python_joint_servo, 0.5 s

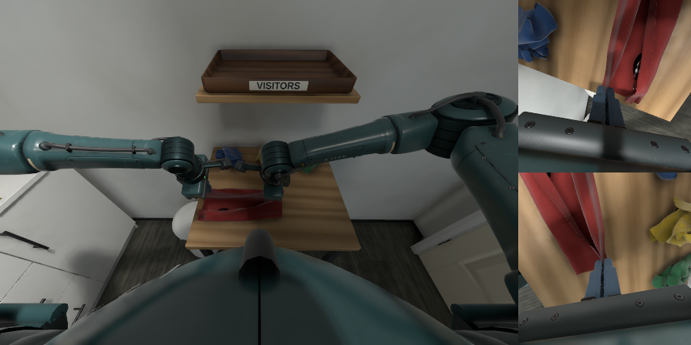R joints 90 21 -108 110 -115 73 6, 433 -34 93, 32 0 -95, 95 -1 32, 2. L joints 90 46 -108 120 63 -70 -9, 435 164 98, 31 -1 -95, -95 -1 -31, 2. Torso joints 370. Base. Head 0 48. Camera 108 0 536, 67 0 -74, 0 -100 0
right.servo_j([1.577, 0.362, -1.891, 1.918, -2.015, 1.282, 0.104])
right.gripper.move(0.002)
left.servo_j([1.575, 0.807, -1.888, 2.098, 1.095, -1.222, -0.156])
left.gripper.move(0.002)
torso.move(0.370)
base.move(0.000, 0.000, 0.000)
head.move(0.001, 0.838)

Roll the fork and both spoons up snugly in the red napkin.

right.servo_j([1.567, 0.354, -1.918, 2.104, -2.123, 1.363, 0.304])
right.gripper.move(0.003)
left.servo_j([1.572, 0.855, -1.940, 2.303, 0.950, -1.277, 0.020])
left.gripper.move(0.003)
head.move(0.003, 0.836)
